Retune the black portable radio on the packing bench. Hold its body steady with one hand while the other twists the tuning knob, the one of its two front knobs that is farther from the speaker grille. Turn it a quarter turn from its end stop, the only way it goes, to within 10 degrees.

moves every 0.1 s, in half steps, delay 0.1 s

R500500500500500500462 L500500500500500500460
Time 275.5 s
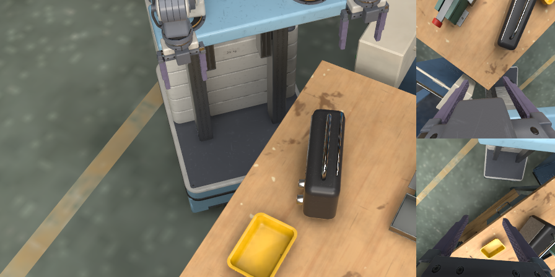C554 R455796502500600500597500524080e449704569 L563795527500600500403500476080e540704591

R507508497500504496500 L497500493500502500460
R515518490502510489500 L493502484500504500473
R526536483502518480500 L488504469500506500500
R538548476502526473500 L482506459500508500500
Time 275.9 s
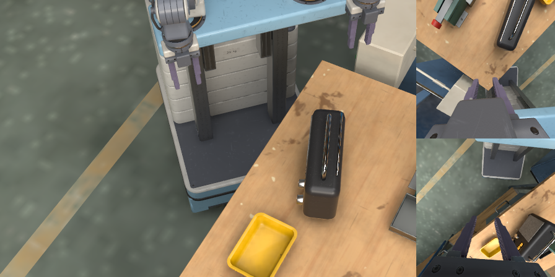C554 R457798501504600500598496521042e449704568 L562796526500600500403500477032e541704590

R545558471502530469500 L479506450500510500500
R547560468504532465500 L476506446500510500500
R548560466504532465500 L476508446500510500500
R549560464503534464500 L476508446500510500500
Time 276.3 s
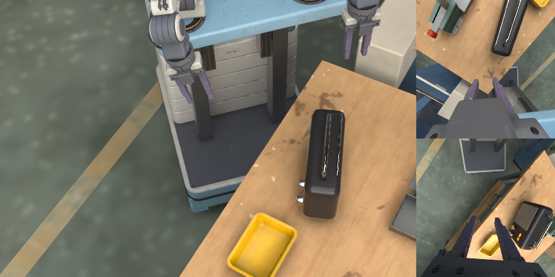C554 R465807496522597501597478503042e449705559 L559797517500600500401500483032e542704584

R551558465503534464500 L478508447499510502500
R549558464503534464500 L478508447499510502500
R551556465503532464500 L478510447499512502500
R550556463503532464500 L476510446498512499500
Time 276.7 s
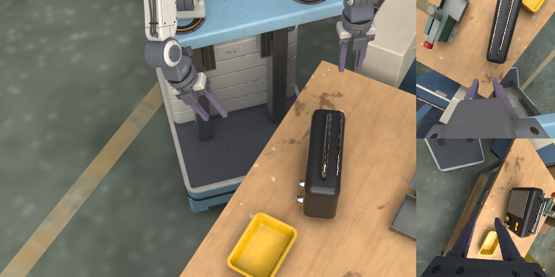C554 R473818490542591496589458484042e448708546 L555798508500600500401500489032e542706575

R551554461503532464500 L476510446498512499500
R551554461503534464500 L478510447500510500500
R551552461503534464500 L478512447500510500500
R552550459503534464500 L478512447500510500500
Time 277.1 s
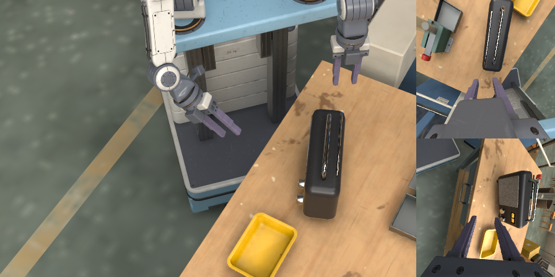C554 R482828483559580488574441466042e447714533 L551800499500600500400500496032e542709567

R552548459503534464500 L478514447500510500500
R553548457503532464500 L478514447499510502500
R555546456503532464500 L477516449499512502500
R553544455503534464500 L477516449498512499500
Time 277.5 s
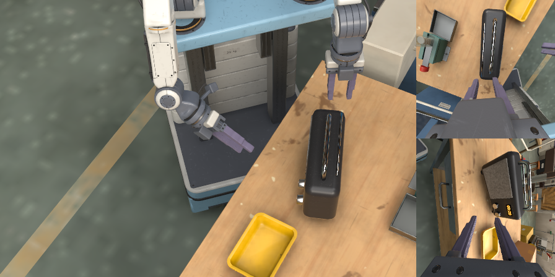C554 R491836476571567477552429452042e447724519 L547802489500600501400500502032e542712559

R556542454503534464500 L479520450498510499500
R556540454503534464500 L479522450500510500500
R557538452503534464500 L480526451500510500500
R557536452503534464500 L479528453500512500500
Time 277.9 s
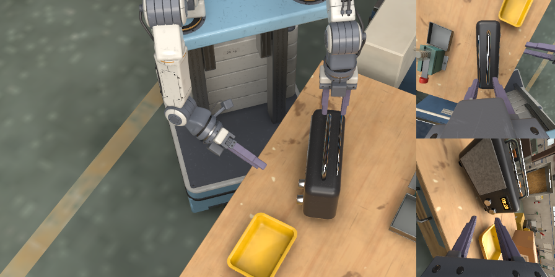C554 R501844468577552463525422443042e450737507 L543806481500600501400500508032e540717551

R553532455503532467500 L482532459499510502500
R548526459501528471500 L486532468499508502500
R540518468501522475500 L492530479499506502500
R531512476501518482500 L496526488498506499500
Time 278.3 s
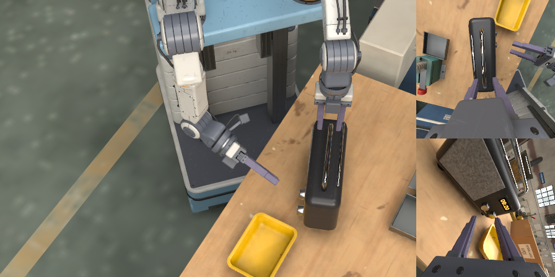C554 R510850460578538450499420439042e458751499 L540811474500600501401500514032e539722543

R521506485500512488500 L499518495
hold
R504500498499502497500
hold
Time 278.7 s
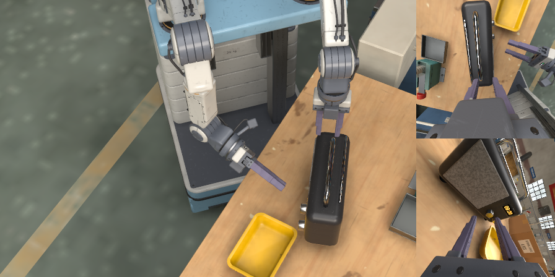C554 R513851458576533444490421440042e463757498 L539814473500600500401500516032e539724541

hold
R500500496 L499500497
R501500479498498499500 L500500481500502500500
R501502456495496497500 L500502458
R503502429493494496500 L502506431
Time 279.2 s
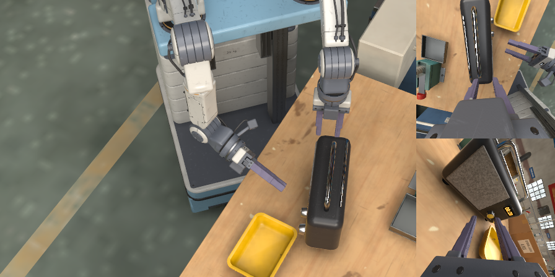C554 R513851457577532445490421440042e463757498 L539814472500600500401500517032e539724541

R506502413491492495500 L502510415500504500500
R515502404490492494500 L504524412
R523508407490492494500 L504538419500504500500
R537512427491494495500 L502550445
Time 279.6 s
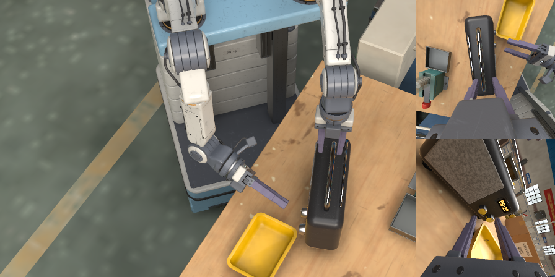C554 R514851443580527446490418443042e460763495 L540816459500600500402500519032e539736530

R544516447 L500554472
R542516469 L500548493
R532514477 L501538498
R521510489 L500524500
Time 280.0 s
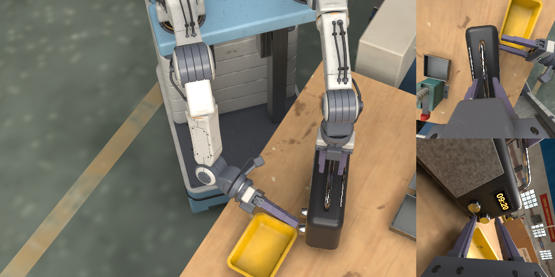C554 R521854432582523448489416446042e463771494 L540825452500600500402500519032e539746524

hold
hold
hold
hold
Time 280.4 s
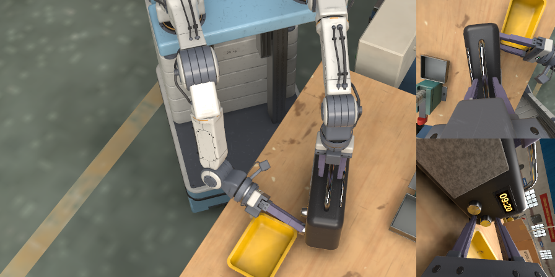C554 R523855431582523448489416446042e465773494 L540828452500600500402500519032e539747523

R500500500500500500460 L500498500499500502468
R500500500500500500460
R500500500500500500470
L500500500500500500500
R500500500505500499500
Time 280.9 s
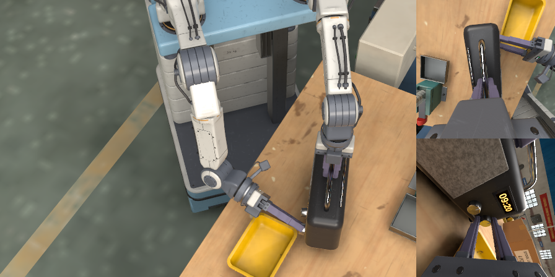C554 R523855430582523448489416446026e465773494 L540828452500600500402500519012e539747523

R500500500518500497500
R500500500529500494500
R500500500537500492500
R500500500542500492500
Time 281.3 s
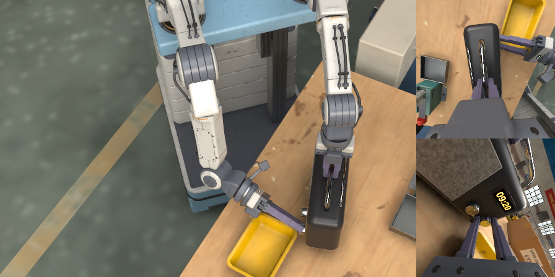C554 R523855430583527450487423437026e465772494 L540828452500600500402500519012e539747523

R500500500544500493500
R500500500544500493500
R500500500545500492500
R500502500545500492500
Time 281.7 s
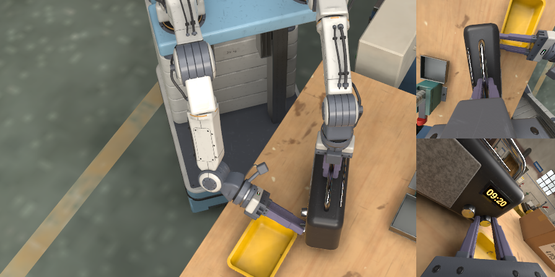C554 R523855430584535458484443420026e463770494 L540828452500600500402500519012e539747523

R500502500545500492500
R500502500545500492500
R500502500545500492500
R500502500545498492500
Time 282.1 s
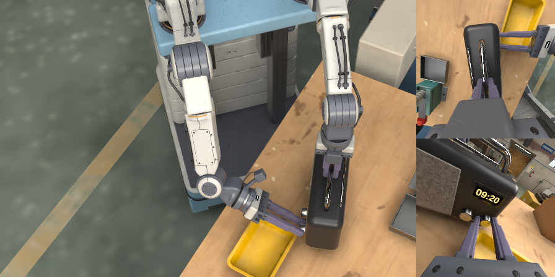C554 R523855430586540468481467407026e462770494 L540828452500600500402500519012e539747523

R500502500545498492500
R500502500545500492500
R500502500544500493500
R500502500545500492500
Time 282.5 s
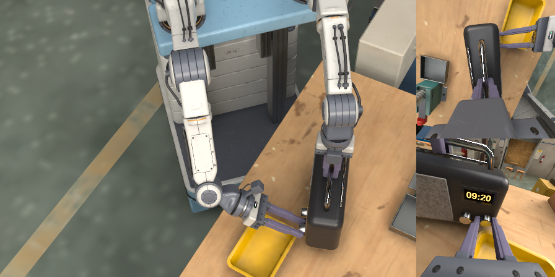C554 R523855430588542480481494402026e460774493 L540828452500600500402500519012e539747523

R502500501545500492500
R502500501545500492500
R502500501543500491500
R502500501543500491500
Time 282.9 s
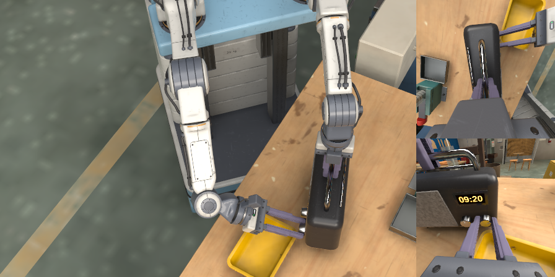C554 R523855430590542491481521404026e459780492 L540828452500600500402500519012e539747523

R502500501543500491500
R502500501543500491500
R502500501537500492500
R502500501529500494500
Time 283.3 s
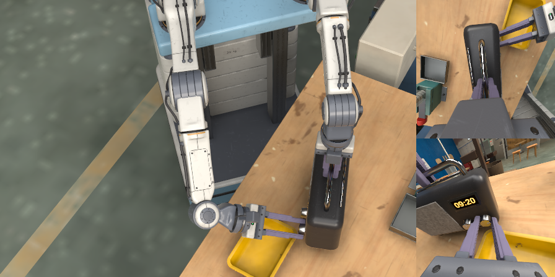C554 R523855430592538501482546413026e458791492 L540828452500600500402500519012e539747523

hold
hold
hold
hold
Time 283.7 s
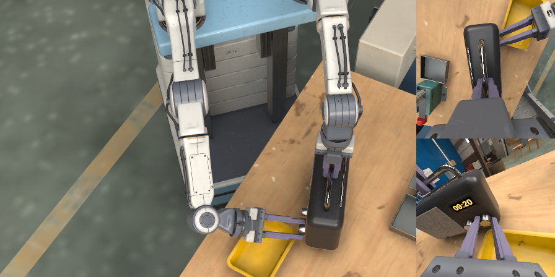C554 R523855430593536505483554418026e457800493 L540828452500600500402500519012e539747523

R502500501501500498510 L500500500500500500520
hold
hold
hold
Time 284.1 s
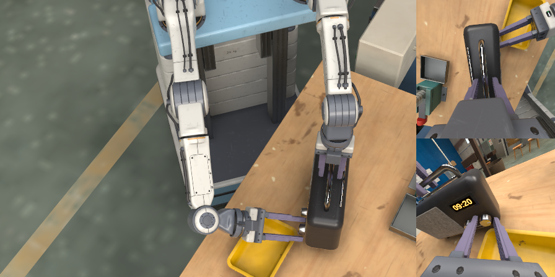C554 R523855430593536505483555418036e457801493 L540828452500600500402500519032e539747523

R496496500 L500494500
R475488499 L500472500
R450472498 L500442500
R423448496 L500406500
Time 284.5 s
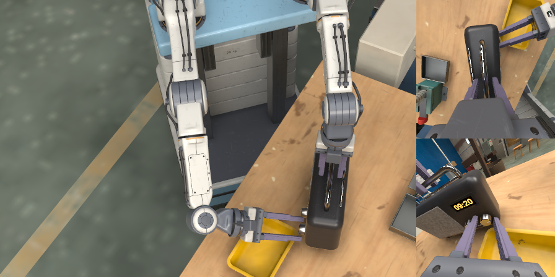C554 R521854430593535505484555418036e457800493 L540825452500600500402500519032e539746524

R410430495 L500384500
R415424494 L502386501
R435432496 L501404503
R462456498 L501442503
